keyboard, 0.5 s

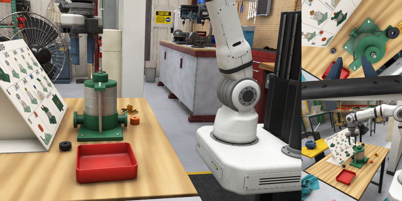R -188 93 803, -1 100 0, 57 0 82, 44. Camera 319, 1 25 97, 100 -3 0

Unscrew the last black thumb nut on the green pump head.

> d23 f9 w98 e21
